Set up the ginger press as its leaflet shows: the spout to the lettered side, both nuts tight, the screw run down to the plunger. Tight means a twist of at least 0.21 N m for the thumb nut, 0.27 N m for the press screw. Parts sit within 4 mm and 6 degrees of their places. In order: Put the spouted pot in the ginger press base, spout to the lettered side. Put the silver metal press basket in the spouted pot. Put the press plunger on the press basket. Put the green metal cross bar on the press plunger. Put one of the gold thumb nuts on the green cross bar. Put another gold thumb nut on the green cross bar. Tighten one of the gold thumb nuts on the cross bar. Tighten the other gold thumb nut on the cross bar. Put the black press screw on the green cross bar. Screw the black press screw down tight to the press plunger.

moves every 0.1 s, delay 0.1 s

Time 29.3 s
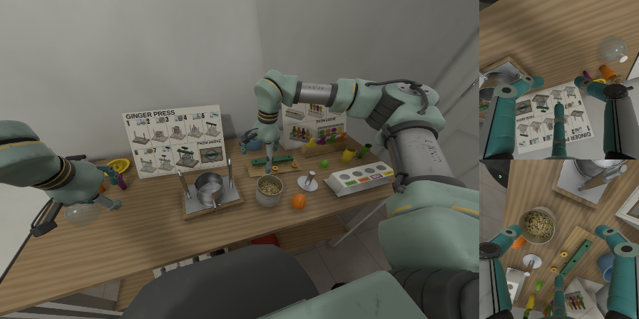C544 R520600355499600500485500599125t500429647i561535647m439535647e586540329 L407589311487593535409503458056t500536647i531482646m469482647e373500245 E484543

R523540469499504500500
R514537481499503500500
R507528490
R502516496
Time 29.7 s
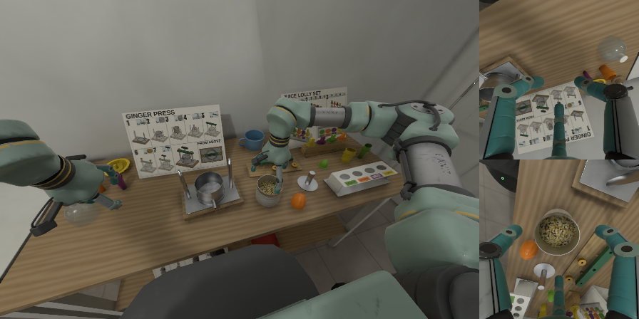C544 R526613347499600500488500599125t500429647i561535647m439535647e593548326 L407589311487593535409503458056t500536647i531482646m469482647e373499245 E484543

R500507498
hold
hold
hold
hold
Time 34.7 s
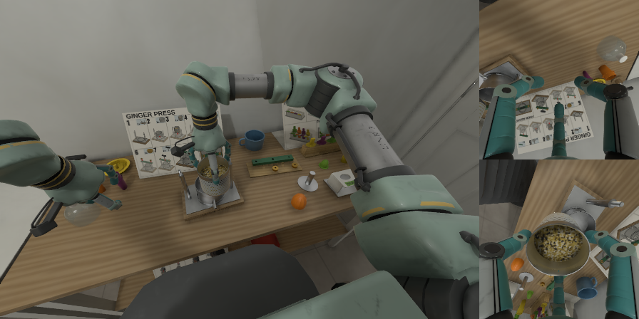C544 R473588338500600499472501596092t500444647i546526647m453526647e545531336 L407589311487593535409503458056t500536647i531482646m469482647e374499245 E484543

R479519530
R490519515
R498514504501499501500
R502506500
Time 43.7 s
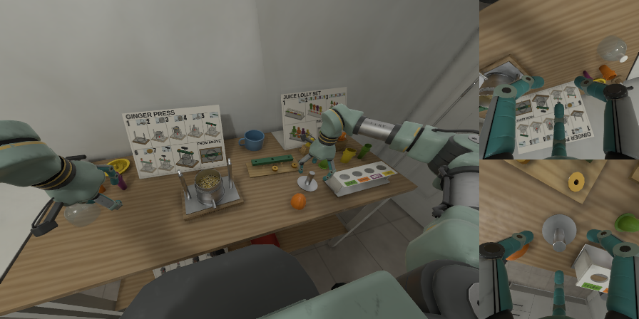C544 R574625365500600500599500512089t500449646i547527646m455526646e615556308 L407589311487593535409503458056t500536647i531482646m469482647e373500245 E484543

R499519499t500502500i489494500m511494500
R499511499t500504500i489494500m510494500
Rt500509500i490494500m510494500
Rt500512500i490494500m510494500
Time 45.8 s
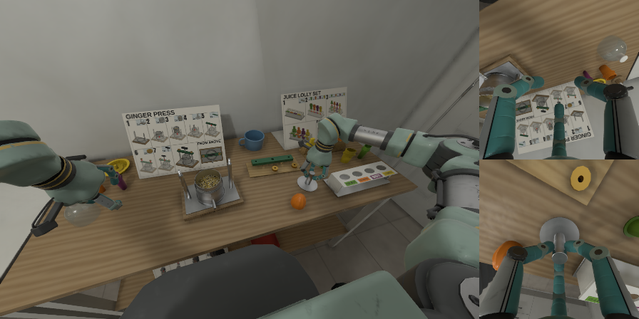C544 R574631365500600500599500512019t500483646i516508646m484509646e614559309 L407589311487593535409503458056t500536647i531482646m469482647e373500245 E484543

Ri489495495m511494495
R499496498
R499488498
R500477499
R500461499t500507497i488495494m512494494
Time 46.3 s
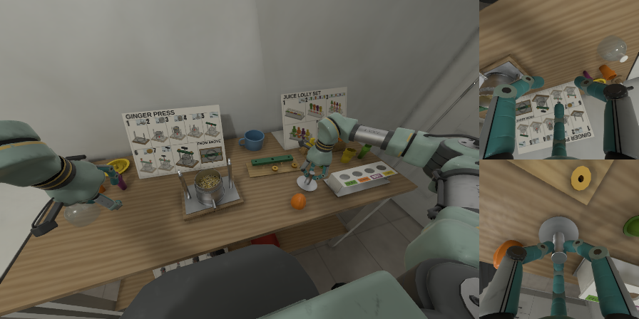C544 R574629365500600500599500512019t500482646i515508646m484508646e614558308 L407589311487593535409503458056t500536647i531482646m469482647e373500245 E484543

R500447499t500508496i486494493m514493493
R499437498t500509496i485493493m515492492
R499432498
R498431498
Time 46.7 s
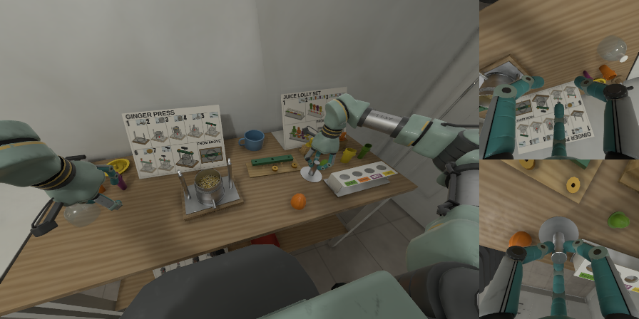C544 R574609365500600500599500512019t500483646i515507646m484508646e615551307 L407589311487593535409503458056t500536647i531482646m469482647e373500245 E484543

R495432498i485493492m516492492
R487434497
R478437495
R466442493499499500500
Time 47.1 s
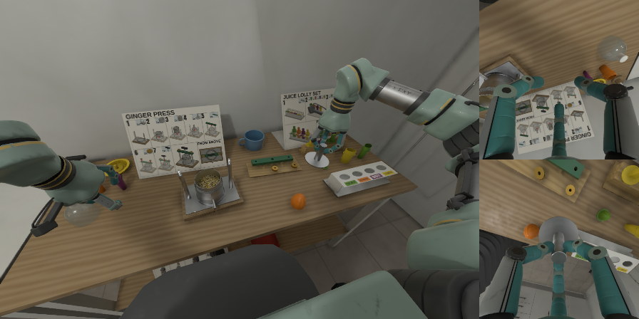C544 R570587365500600500599500512019t500482646i515507646m484508646e613541309 L407589311487593535409503458056t500536647i531482646m469482647e373500245 E484543

R457449492
R449457490
R443465490
R439472489
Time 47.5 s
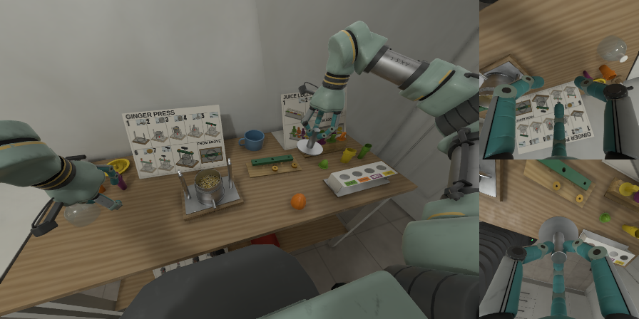C544 R557573362500600500599500512019t500482646i515507646m484508646e606534314 L407589311487593535409503458056t500536647i531482646m469482647e373500245 E484543

R437477488500499500500
R436481488
R436485488
R435489488
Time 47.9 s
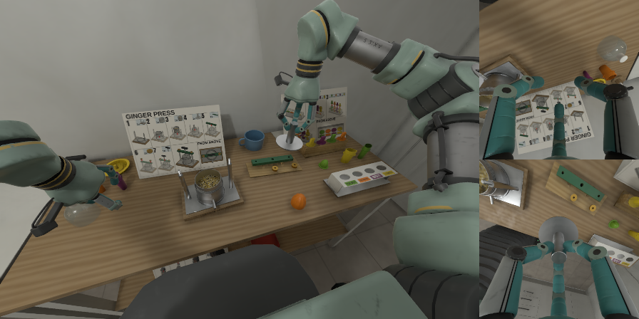C544 R533565359501600499599500513019t500482646i515507646m484508646e590527323 L407589311487593535409503458056t500536647i531482646m469482647e373500245 E484543

R435491488
R435493487
R435495487
R435498487
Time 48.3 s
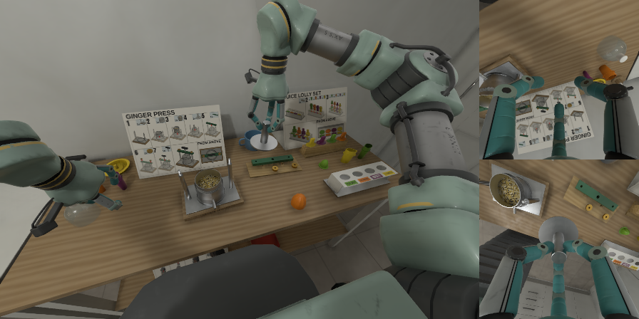C544 R513564355501600499599500513019t500482646i515507646m484508646e577525329 L407590311487593535409503458056t500536647i531482646m469482647e374500245 E484543

R435501488501499501500m515491491e442504514
R436506488
R437512488
R440520489
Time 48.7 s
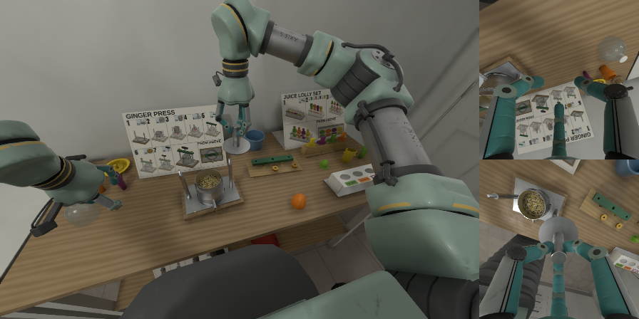C544 R488565351500600500599500514019t500482646i515507646m484507646e554526334 L407589311487593535409503458056t500536647i531482646m469482647e374499245 E484543

R445528490500499500500
R452538491
R462546492
R474552494e478543505
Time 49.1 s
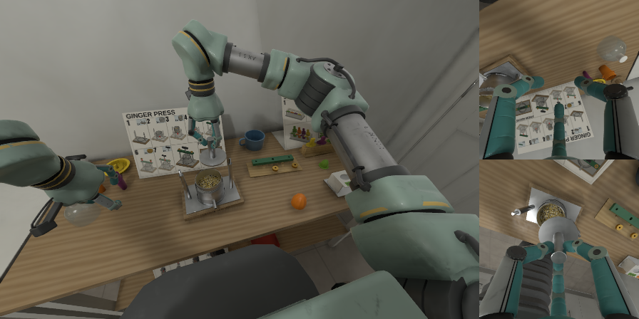C544 R470578348501600499599499515019t500482646i515507646m484507646e538534336 L407589311487593535409503458056t500536647i531482646m469482647e374499245 E484543

R485550496
R494540497
R499527498
R501514498
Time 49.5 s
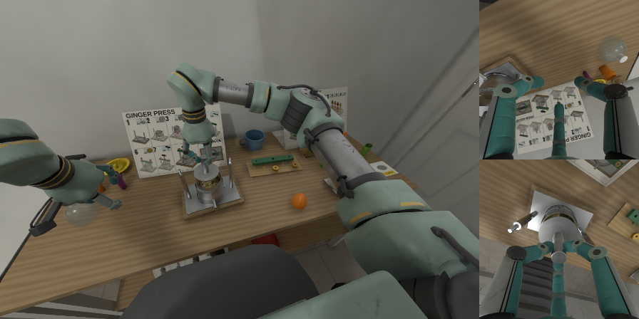C544 R466592347501600500599499515019t500482646i515507646m484507646e535543337 L407589311487593535409503458056t500536647i531482646m469482647e374499244 E484543

hold
R501500499
hold
hold
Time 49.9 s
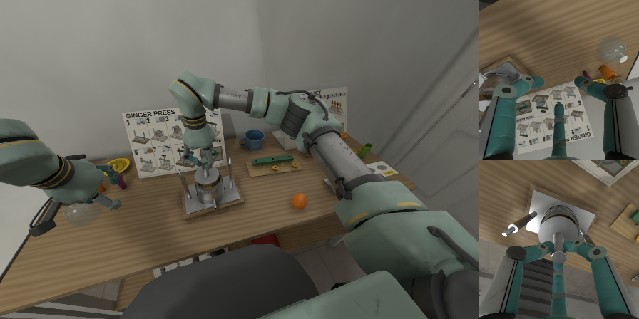C544 R466595347500600500599500515019t500482646i515507646m484507646e535546337 L407589311487593535409503458056t500536647i531482646m469482647e374499245 E484543

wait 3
R502497499
R503497499
hold
hold
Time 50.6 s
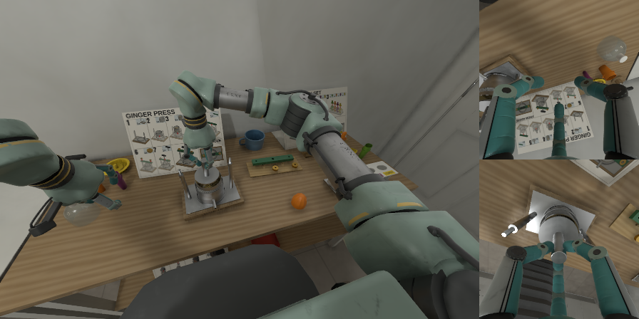C544 R466595347500600500599500515019t500482646i515507646m484507646e535546337 L407589311487593535409503458056t500536647i531482646m469482647e374499245 E484543

Rt500508497i485492492m516491491
hold
hold
R502499499t500510495i485494492m516493492
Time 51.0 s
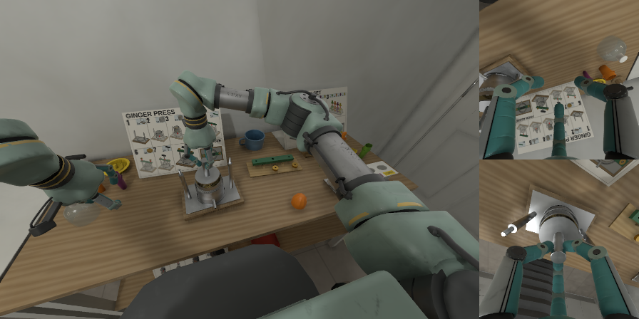C544 R466595347500600500599500515019t500481646i515506646m484507646e535546337 L407589311487593535409503458056t500536647i531482646m469482647e374499245 E484543

R502503499
R502508499500500499500
R502513499
R501516499
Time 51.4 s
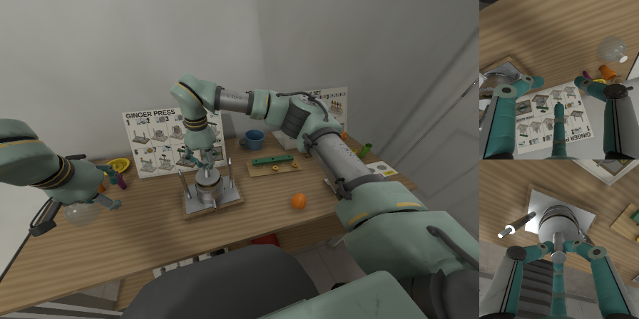C544 R466598348501600500599499515018t500482646i515507646m484507646e535548338 L407589311487593535409503458056t500536647i531482646m469482647e374499245 E484543

R501518499
R502519499
R502516499
R502512499
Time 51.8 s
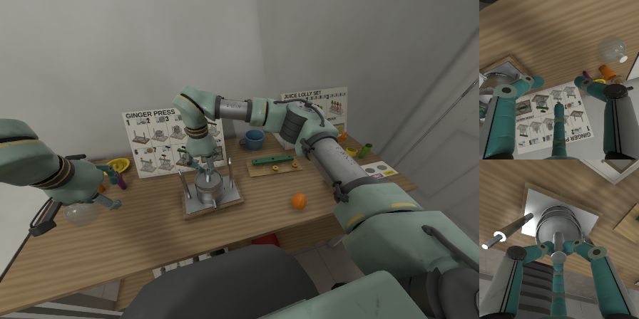C544 R466605348502600500599499515018t500482646i515507646m484508646e535552338 L407589311487593535409503458056t500536647i531482646m469482647e374499245 E484543

R501506498
R501501499
hold
hold
